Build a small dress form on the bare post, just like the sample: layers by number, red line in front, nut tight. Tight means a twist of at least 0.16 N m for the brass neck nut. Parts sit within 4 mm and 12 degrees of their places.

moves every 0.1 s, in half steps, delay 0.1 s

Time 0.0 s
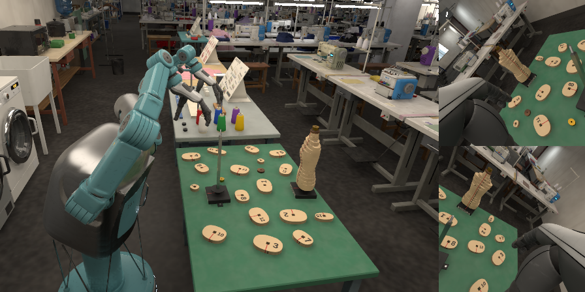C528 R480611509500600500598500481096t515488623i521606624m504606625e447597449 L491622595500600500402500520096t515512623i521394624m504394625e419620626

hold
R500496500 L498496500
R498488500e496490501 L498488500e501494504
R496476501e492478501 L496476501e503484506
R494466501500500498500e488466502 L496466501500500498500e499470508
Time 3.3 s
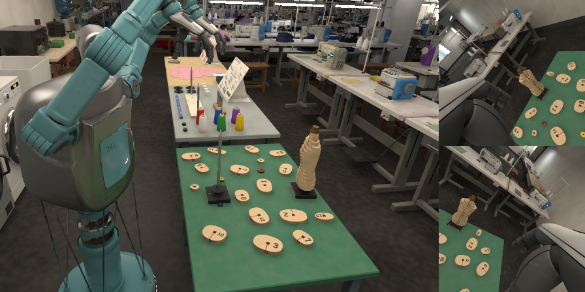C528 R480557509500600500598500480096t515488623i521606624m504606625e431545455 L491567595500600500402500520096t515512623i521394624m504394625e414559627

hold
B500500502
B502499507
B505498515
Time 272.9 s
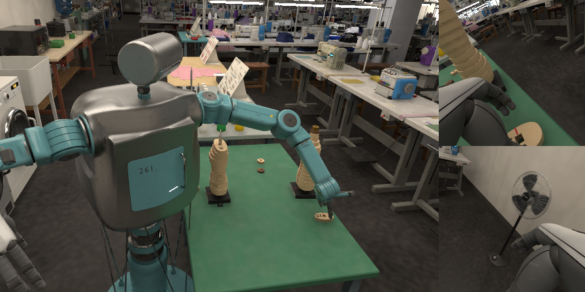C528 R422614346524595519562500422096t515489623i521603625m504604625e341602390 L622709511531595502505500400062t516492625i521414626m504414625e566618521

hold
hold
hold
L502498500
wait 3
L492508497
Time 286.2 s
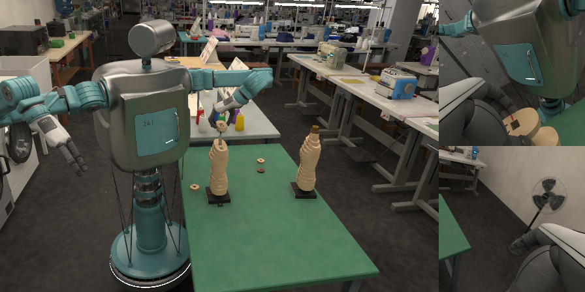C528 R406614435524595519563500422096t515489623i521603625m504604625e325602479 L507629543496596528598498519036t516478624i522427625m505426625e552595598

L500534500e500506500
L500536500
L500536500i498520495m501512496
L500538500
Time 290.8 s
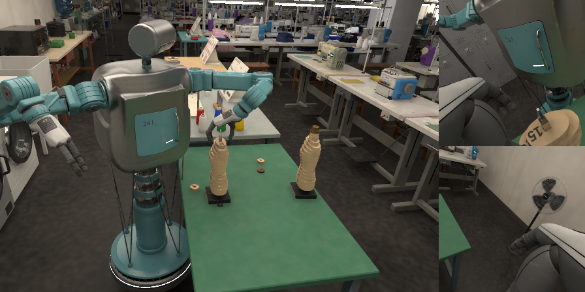C528 R406614435524595519563500422096t515489623i521603625m504604625e325602479 L507639532496597525598499520060t515491624i521416625m504416625e551598590

B491497519
B483495532
B477493545
B472491556
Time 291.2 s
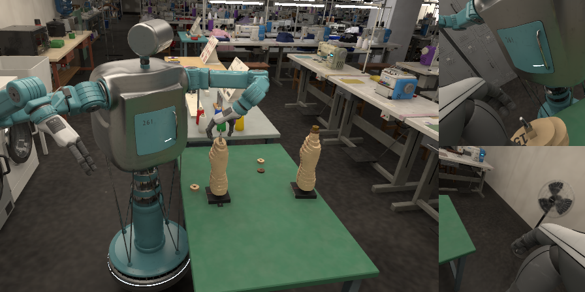C528 R413614438522595521569500428096t515489623i521603625m504604625e328602475 L505639544494597525596499528060t515491624i521416625m504416625e544598605

B468490564
B466489570
B464488573
B463487574
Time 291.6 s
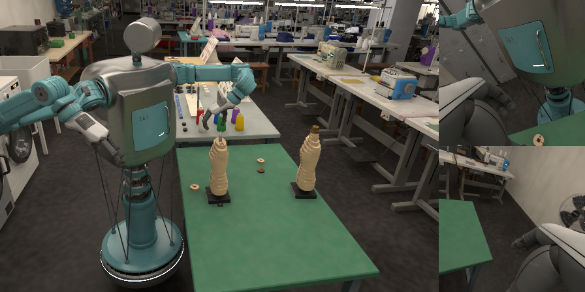C528 R429614448517595525583500444096t515489623i521603625m504604625e339602466 L497639571489597523588499547060t515491624i521416625m504416625e522598638

B464487572
B467488568
B470490562
B475492553
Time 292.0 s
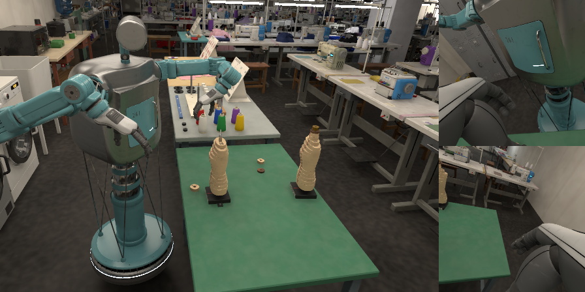C528 R443614461511595528593500462096t515489623i521603625m504604625e350602460 L484639595485597520576499565060t515491624i521416625m504416625e494598666

B480494541
B486496528
B492498515
hold
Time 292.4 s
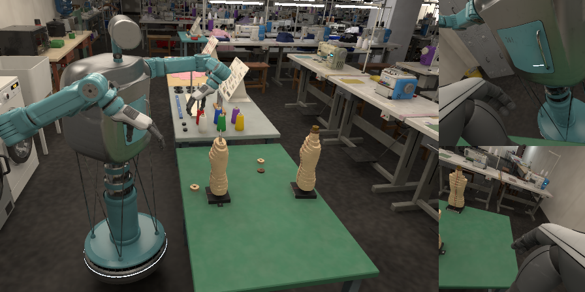C528 R448614467509595529596500471096t515489623i521603625m504604625e356602458 L476639605483597519570499572060t515491624i521416625m504416625e480598677

hold
hold
hold
hold
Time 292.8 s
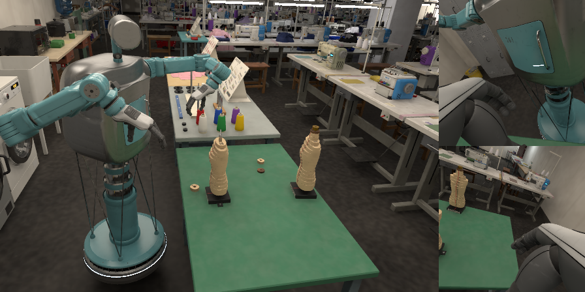C528 R448614467509595529596500471096t515489623i521603625m504604625e356602458 L476639605483597519570499571060t515491624i521416625m504416625e480598677

L500518486498500498500t500499500
L502538470495498495500
L504558456491496493500
L503568446489496491500
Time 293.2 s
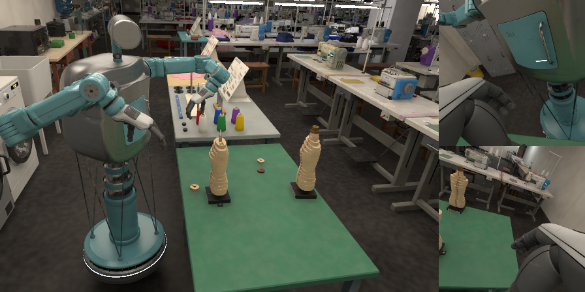C528 R448614467509595529596500471096t515489623i521603625m504604625e356602458 L477646599485598515569499572060t515491624i521416625m504416625e481601674

L504576436489496489500
L505580428488496486500e513528457
L503582426488494486500e512530453
L503582426488494486500
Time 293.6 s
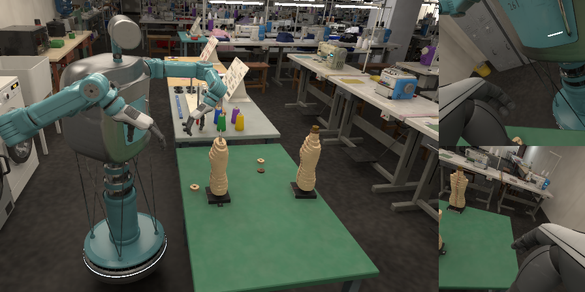C528 R448614467509595529596500471096t515489623i521603625m504604625e356602458 L478662584493599507567499575060t515491624i521416625m504416625e484608666

L503582426488494486500
L505582426488494486500
L505584428488494486500
L505588430488496484500m500501500e494544449
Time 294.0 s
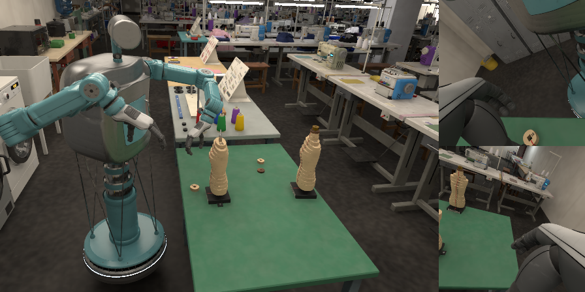C528 R448614467509595529596500471096t515489623i521603625m504604625e356602458 L479680569502600499564499577060t515491624i521416625m504416625e484618655

L504590436488496484500e492544453
L503590444488496486500e487548456
L501586458490494487500
L502576470489496489500
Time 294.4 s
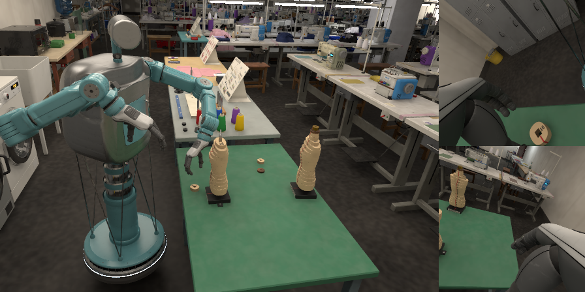C528 R448614467509595529596500471096t515489623i521603625m504604625e356602458 L480698557511599492561500579059t515491624i521416625m504416625e482627645

L500564484491496491500
L501550492495496493500
L502528498497498496500
hold
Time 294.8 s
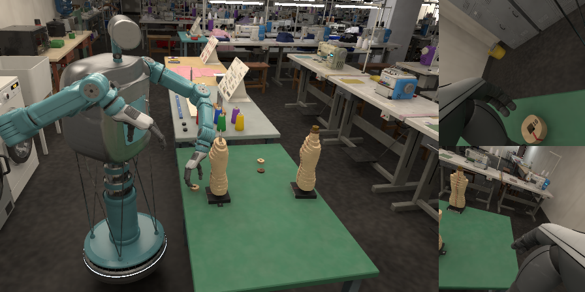C528 R448614467509595529596500471096t515489623i521603625m504604625e356602458 L480708554516598488560500580059t515491624i521416625m504416625e479634643

L500500500
hold
hold
L496510501
L494522503500498500500
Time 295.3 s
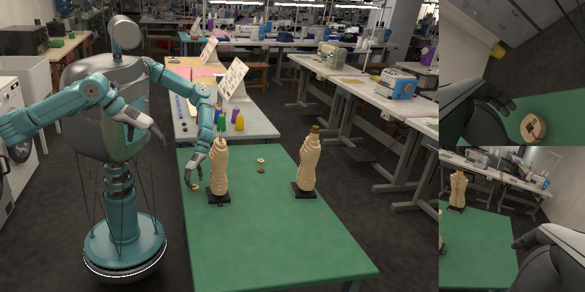C528 R448614467509595529596500471096t515489623i521603625m504604625e356602458 L480709554517598487560500580059t515491624i521416625m504416625e479634643

L494530503
L498530502t500497500i500503500m500503500
L500526500t500495500i500505500m500505500
L502518498t500495500i500505500m500505500
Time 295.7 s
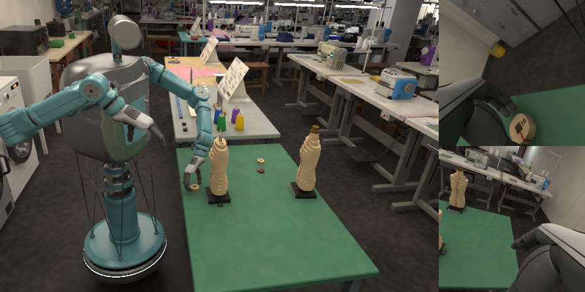C528 R448614467509595529596500471096t515489623i521603625m504604625e356602458 L479715555517598487559500581055t515489624i521418625m504419625e477638642

L500510500t500500499i499500500m500501500
Lt500494500i500504500m500502500
Lt501487498i500509499m500505499
Lt501485499
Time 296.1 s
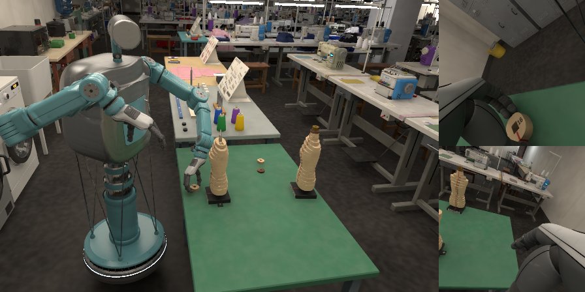C528 R448614467509595529596500471096t515489623i521603625m504604625e356602458 L479716554516598487559501581045t515482624i521422625m504422625e477639642

Lt501481496i500514498m500508498
Lt501482496i499514498m500508499
Li499514497m500507499
Lt501482496i499516497m500508499
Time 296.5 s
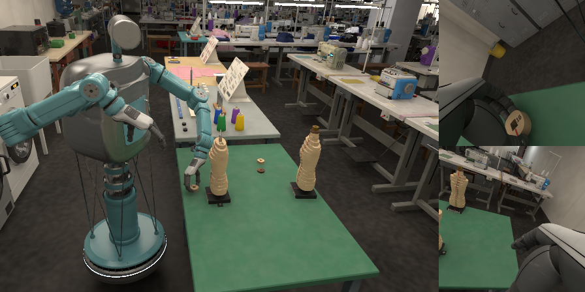C528 R448614467509595529596500471096t515489623i521603625m504604625e356602458 L479716554516598487559501581033t516475623i521427625m504427625e476639642

Lt502480495i500516496m500508498
Lm500508498
hold
hold
L502480502e512478502
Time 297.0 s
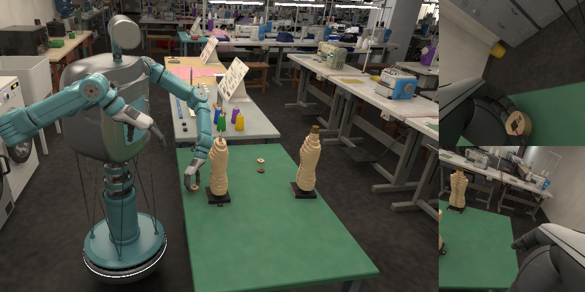C528 R448614467509595529596500471096t515489623i521603625m504604625e356602458 L479716554516598487559501581032t516476624i521428625m504428625e477639642

L502456502502498498500e519464508
L502440500500486500500e522456517
L498440502500472500500t501486497i499511498m500505499e520456521
L499440504500464500500t501485496
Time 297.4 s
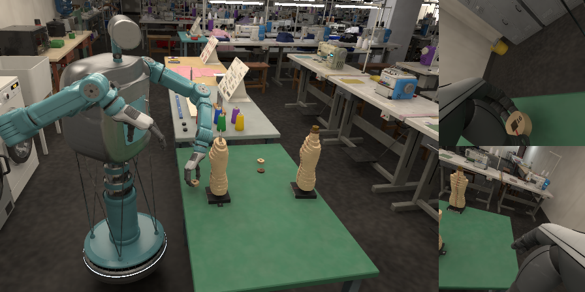C528 R448614467509595529596500471096t515489623i521603625m504604625e356602458 L479705555518598489551500586032t516476624i521428625m504428625e481630645

L499442506502462500500t501482495i499513497m500506498
L501444510502460502500t502480494i500514497m501507498
L500444512500460502500t502479494i500515497
L502444514500460500500
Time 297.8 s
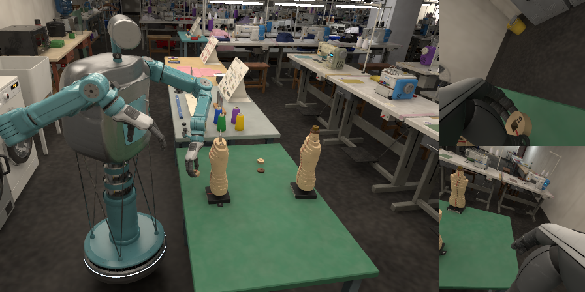C528 R448614467509595529596500471096t515489623i521603625m504604625e356602458 L479693557520598495525500597032t515476624i521428625m504428625e482626651

L504444515500460500500
L504444517500460500500
L504446519500460500500
L505448521500460500500
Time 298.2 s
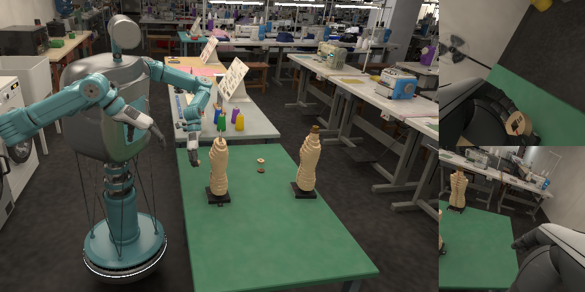C528 R448614467509595529596500471096t515489623i521603625m504604625e356602458 L480681561521598501496500600032t515476624i522429625m505428625e482625656

L507448523500460500500
L509448523500460500500
L511448522500460500500t502481495i499513496m500506498
L513448522502460500500t502479494i499515496m500507498
